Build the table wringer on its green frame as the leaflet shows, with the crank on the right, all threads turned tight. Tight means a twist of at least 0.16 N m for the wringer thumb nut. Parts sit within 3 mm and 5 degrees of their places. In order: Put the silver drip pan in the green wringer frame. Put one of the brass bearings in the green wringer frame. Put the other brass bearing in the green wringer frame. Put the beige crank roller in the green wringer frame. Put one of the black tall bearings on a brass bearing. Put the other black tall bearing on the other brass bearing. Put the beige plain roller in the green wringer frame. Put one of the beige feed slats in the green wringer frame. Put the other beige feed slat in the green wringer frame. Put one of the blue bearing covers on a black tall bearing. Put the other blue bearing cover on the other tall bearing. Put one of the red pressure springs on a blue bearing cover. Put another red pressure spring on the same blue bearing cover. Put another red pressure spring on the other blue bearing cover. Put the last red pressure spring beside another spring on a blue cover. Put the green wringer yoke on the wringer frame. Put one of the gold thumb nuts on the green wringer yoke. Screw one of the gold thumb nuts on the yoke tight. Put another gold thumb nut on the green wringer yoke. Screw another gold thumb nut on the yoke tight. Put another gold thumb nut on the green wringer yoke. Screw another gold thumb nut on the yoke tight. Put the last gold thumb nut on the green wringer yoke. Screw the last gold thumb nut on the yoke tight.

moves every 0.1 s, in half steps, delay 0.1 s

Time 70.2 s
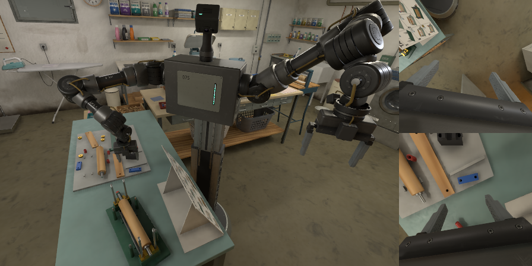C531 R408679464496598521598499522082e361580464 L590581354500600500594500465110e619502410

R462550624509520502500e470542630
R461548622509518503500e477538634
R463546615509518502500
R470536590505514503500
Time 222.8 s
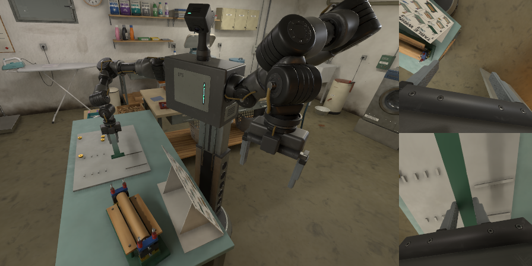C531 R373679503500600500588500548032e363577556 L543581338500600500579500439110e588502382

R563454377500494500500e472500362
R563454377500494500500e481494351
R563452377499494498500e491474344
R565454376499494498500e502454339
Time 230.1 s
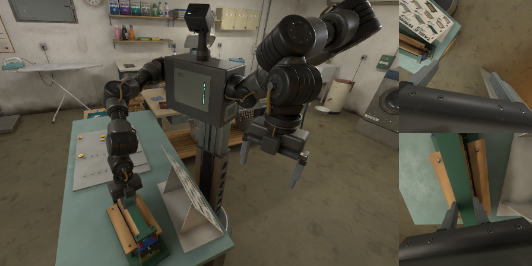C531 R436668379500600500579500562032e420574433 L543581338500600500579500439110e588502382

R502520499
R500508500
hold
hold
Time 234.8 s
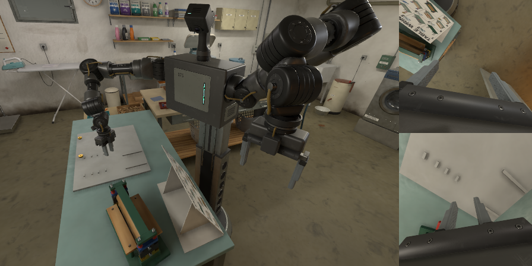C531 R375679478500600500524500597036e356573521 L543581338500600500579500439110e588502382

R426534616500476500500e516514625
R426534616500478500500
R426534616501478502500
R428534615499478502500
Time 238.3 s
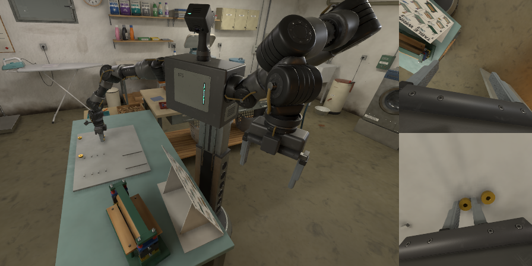C531 R329707551500600500475500597025e365585558 L543581338500600500579500439110e588502382

R530440445500464500500
R546452415500446500500
R558460393500434500500
R565468381500428500500
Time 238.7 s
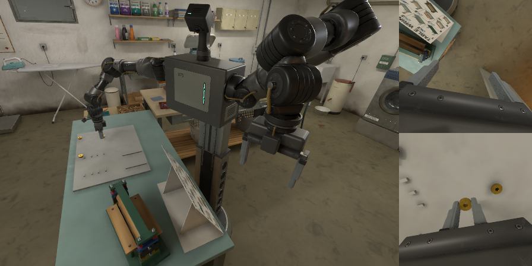C531 R333697544500600500461500592025e366577564 L543581338500600500579500439110e588502382

R564468379499426498500
R565466376499426498500
R566466378499426498500
R567466380500426500500
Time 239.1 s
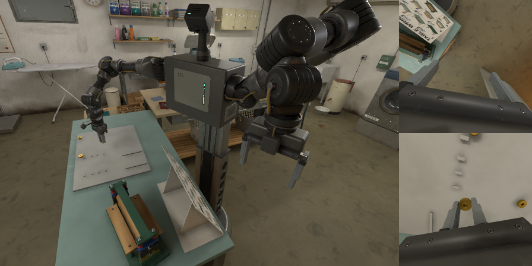C531 R347689517500600500418500557025e363576558 L543581338500600500579500439110e588502382

R567466380500426500500
R566466378500428500500e476492397
R566466378502428499500
R565466376502426499500
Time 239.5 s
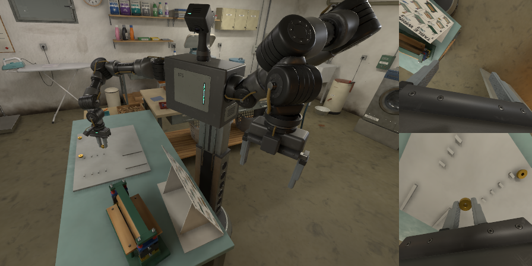C531 R360682494500600500401500511025e359575543 L543581338500600500579500439110e588502382

R566466378500426500500
R566466378499426498500
R567466380499426498500
R567466380500428500500e518476365
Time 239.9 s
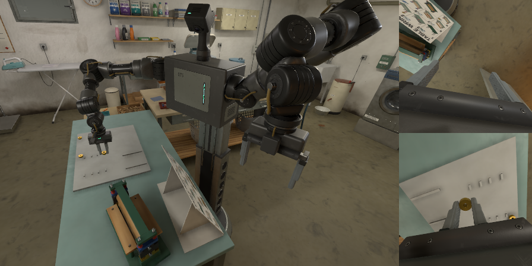C531 R372676469500600500408500460025e356573518 L543581338500600500579500439110e588502382

R566466378500426500500
R566466378500426500500
R566466378500428500500
R565466381498428501500
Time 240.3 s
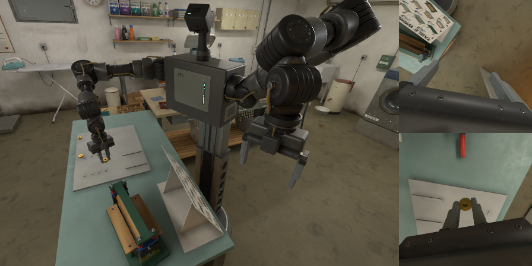C531 R383670449500600500434500425025e361569492 L543581338500600500579500439110e588502382

R566466378498426501500
R563468383500428500500
R561470388500432500500
R548478410500446500500
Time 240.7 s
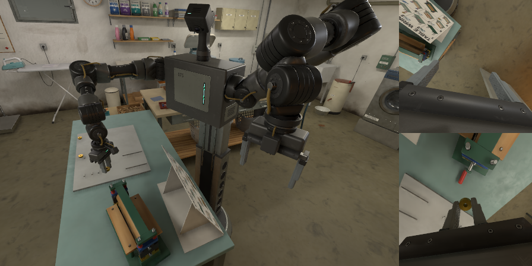C531 R398662422500600500484500401025e373564469 L543581338500600500579500439110e588502382

R536486437498462499500
R516494468498480499500
R503498491
R498500501500498500500
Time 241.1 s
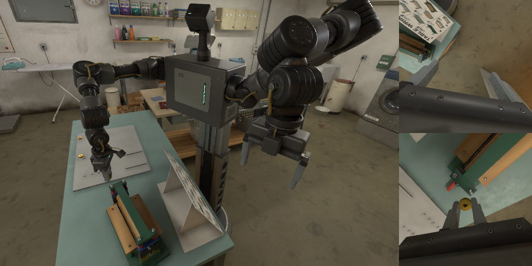C531 R405659408500600500512500401025e382562458 L543582337500600500579500439110e588502382

hold
hold
R511502488
R518506478
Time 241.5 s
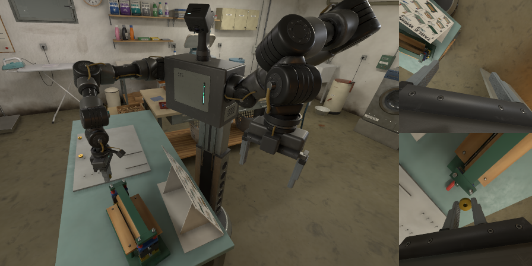C531 R405659408500600500514500401025e383562457 L543581338500600500579500439110e588502382

R517518480
R508528491
R502530499
R500524500
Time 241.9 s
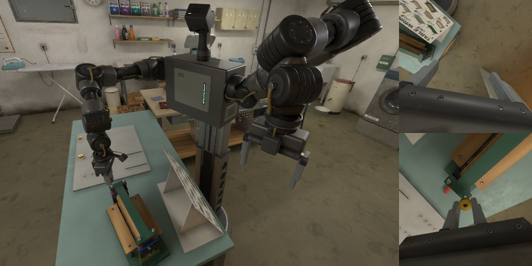C531 R408663404500600500514500401025e386564454 L543581338500600500579500439110e588502382

R498520501
R500518500
hold
hold
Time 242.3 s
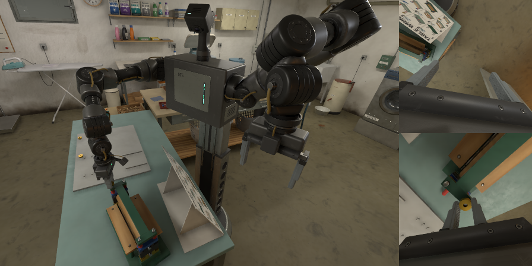C531 R408667404500600500514500401025e387567453 L543581338500600500579500439110e588502382

R499504502
hold
hold
R499504502500548500500
R499504502500596500500
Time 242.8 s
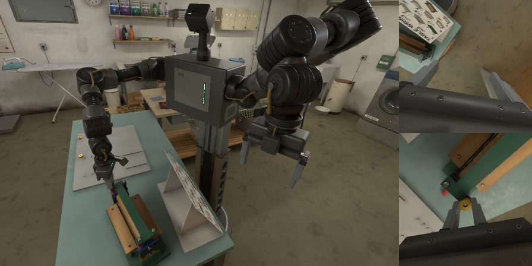C531 R408667404500600500514500401025e387568453 L543581338500600500579500439110e588502382

R499504502500624500500
R499504502500626500500e494526508
R499504502500628500500
R501504502500628500500
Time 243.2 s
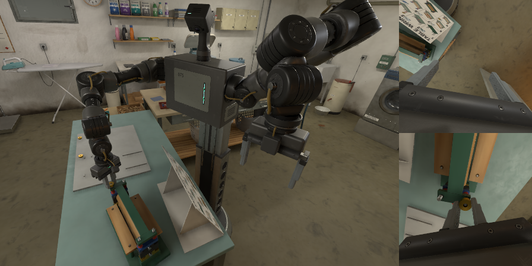C531 R408667404500600500446500416025e385572455 L543581338500600500579500439110e588502382

R501504502500628500500e497512505
R501504502500628500500e501498498
R501504502502628499500e502498499
R501504502502628499500e501504502
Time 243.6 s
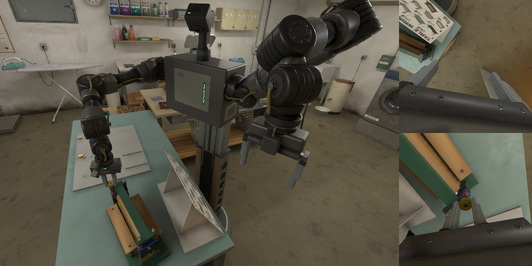C531 R408667405500600499401500486025e385574455 L543581338500600500579500439110e588502382

R501504502500628500500e500506500
R501504502500630500500e503498495
R501504502500630500500
R500504500500628500500e502500499
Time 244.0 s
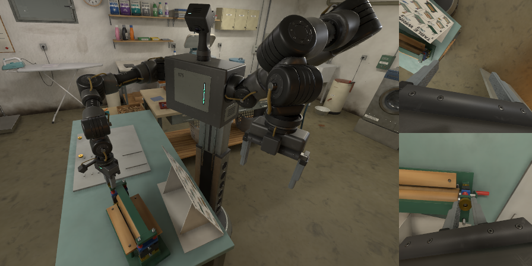C531 R408667405499600500418500557025e385574455 L543581338500600500579500439110e588502382

R500504500499626498500e499504502
R500504500500628500500e502496499
R500504500500630500500e501502502
R498504501500628500500e501502498
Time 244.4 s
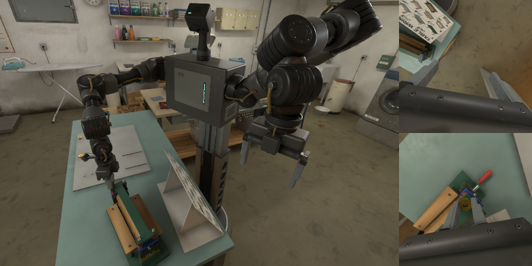C531 R409667404499600500501500600025e385575455 L543581338500600500579500439110e588502382

R498504501499628498500e498506501
R498504501500626500500e500504500
R498504501500628500500e501500498
R498504501500628500500e501504498
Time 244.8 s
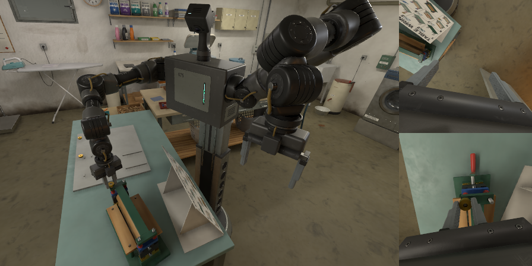C531 R408667404500600500576500565025e385575455 L543581338500600500579500439110e588502382

R498504501500628500500e501502498
R498504501500628500500e500506500
R499504502500628500500
R499504502500620500510
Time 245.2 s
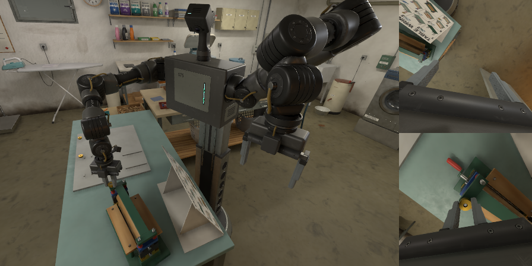C531 R408667404500600500599501485025e386575455 L543581338500600500579500439110e588502382

R499504502500582500506
R501502504500530500500
R501500502500460500500e500488500
R500498500500406500500
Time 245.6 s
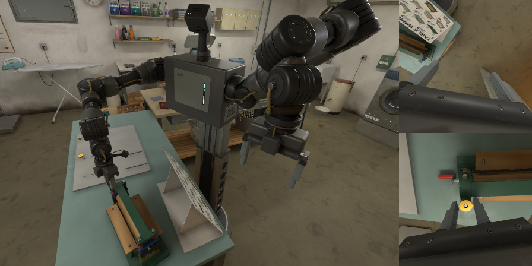C531 R408668405500600500575500434031e385579456 L543581338500600500579500439110e588502382

R500498500500376500500
R502500501499370498500e503468491
R500498500499370498500
R498500501500370500500
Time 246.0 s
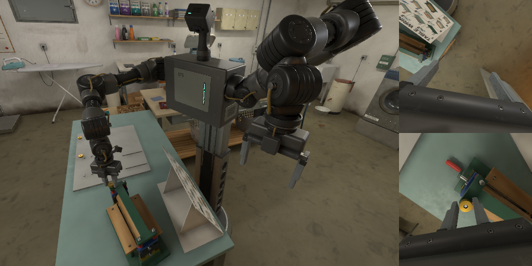C531 R408668405500600500600500501031e385574455 L543581338500600500579500439110e588502382

R500500500500370500500
R500500500500368500500e511466486
R500500500500368500500
R500498500498370501500
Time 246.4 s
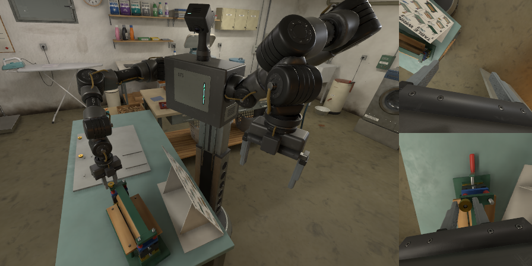C531 R408668405500600500562500578031e387568453 L543581338500600500579500439110e588502382

R500498500500368500500e512466490
R501500502500368500500
R500500500500368500500e508482493
R500500500499370498500e497500503
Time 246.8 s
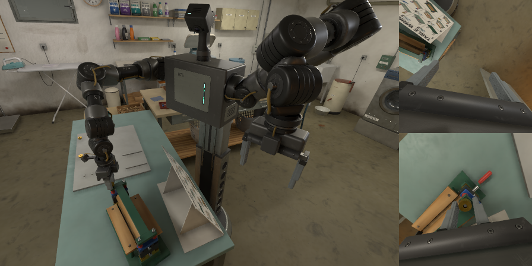C531 R408668404499600500478500597031e390561451 L543581338500600500579500439110e588502382

R500498500500370500500e495504504
R499500502500370500500
R500498500500370500500e498498501
R500502500500370500500e498502501
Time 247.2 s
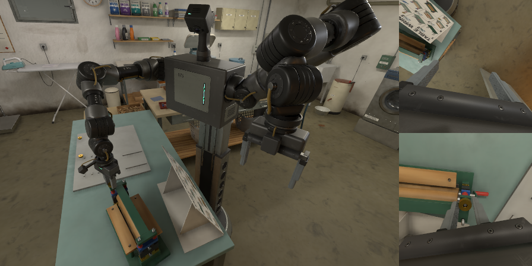C531 R408667405500600500410500544031e390561451 L543581338500600500579500439110e588502382

R500500500500370500500e500502500
R500500500500368500500e500500500
R500500500499368498500e495500504
R500500500499368498500e500500500
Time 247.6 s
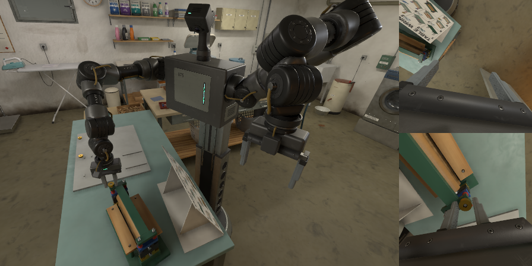C531 R408668404499600500405500469031e390561450 L543581338500600500579500439110e588502382

R498500501500368500500e498496501
R501500502500378500479e500504500
R501500502500418500500
R500498500500464500500e495504504
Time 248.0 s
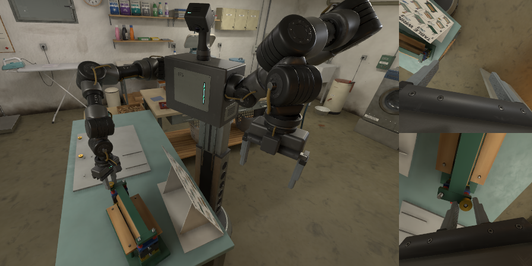C531 R408668405500600500474500403031e390561451 L543581338500600500579500439110e588502382

hold
R501500502500500500500
hold
hold
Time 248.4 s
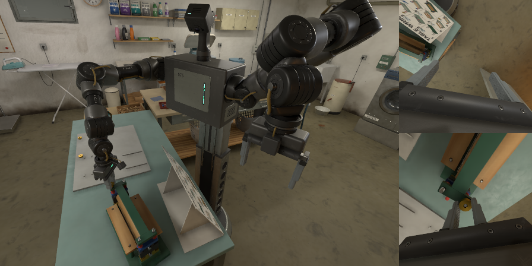C531 R408668404500600500490500401025e389562451 L543581338500600500579500439110e588502382

hold
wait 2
R501500502500548500500
R501500502500596500500
R501500502500624500500
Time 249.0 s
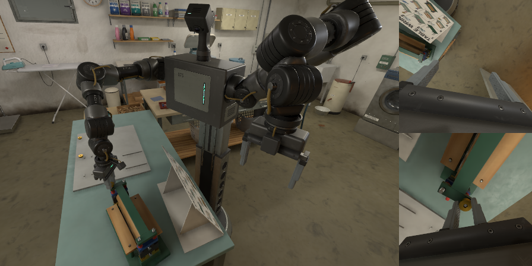C531 R408668404500600500488500401025e389562451 L543581338500600500579500439110e588502382

R501500502500628500500
R501500502500630500500
R501500502500630500500
R501500502500628500500
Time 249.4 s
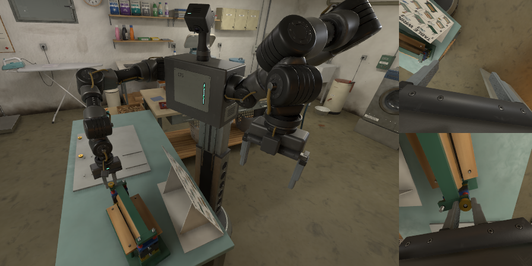C531 R408668404500600500413500451025e386569453 L543581338500600500579500439110e588502382

R501500502500628500500
R499500502500630500500
R499500502500628500500e497510505
R499500502500628500500e500500500
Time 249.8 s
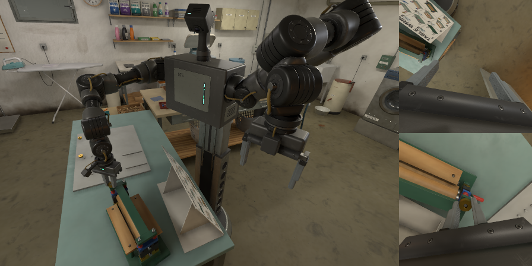C531 R408668404500600500406500535025e385575455 L543581338500600500579500439110e588502382

R499500502500628500500e500494500
R499500502500630500500e500498500
R499500502500628500500e500498500
R499500502500630500500e500500500
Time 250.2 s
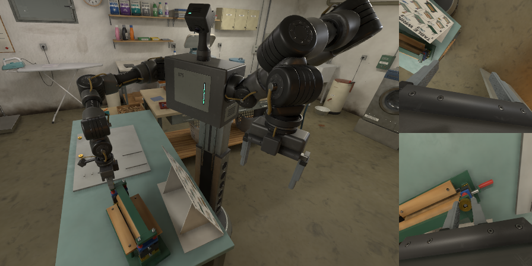C531 R408668404500600500466500594025e385575455 L543582338500600500579500439110e588502382

R499500502500628500500e500502500
R499500502500628500500e500498500
R499500502500628500500e500500500
R499500502500630500500e500496500
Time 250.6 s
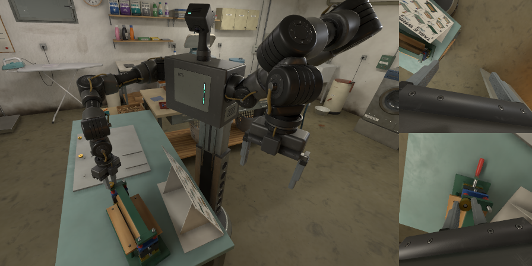C531 R408668404500600500550500586025e385575455 L543581338500600500579500439110e588502382

R499500502500630500500
R499500502500630500500e499498502
R499500502500628500500
R499500502500628500500e499498502
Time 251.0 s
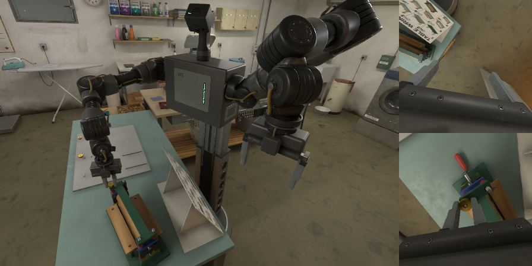C531 R408668404500600500599500516025e385576455 L543582338500600500579500439110e588502382

R499500502500620500510e499502502
R499500502500580500506
R501500502500530500500
R500500500500458500500
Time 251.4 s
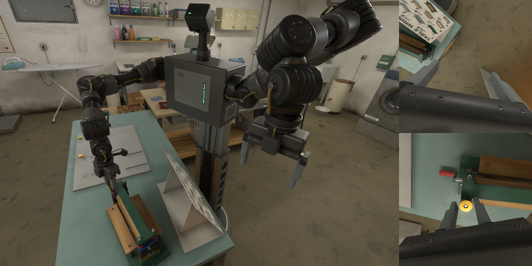C531 R408668405500600500582500443035e385576455 L543581338500600500579500439110e588502382

R502500499500404500500
R502500499500374500500e506466492
R502498499500370500500
R500498500500370500500
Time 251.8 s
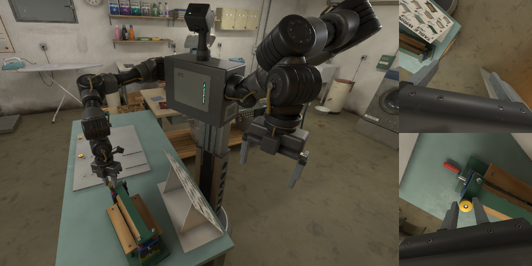C531 R408668405500600500599500489031e386573455 L543581338500600500579500439110e588502382

R498500501500370500500
R498500501500368500500e509466489
R500500500500368500500
R500498500500370500500
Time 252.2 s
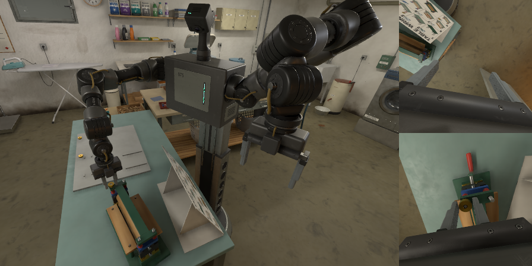C531 R408668405500600500571500570031e387567453 L543581338500600500579500439110e588502382

R501498502500370500500e514466490
R501500502500370500500e508476493
R500498500500368500500e505492496
R500500500500370500500e500502500
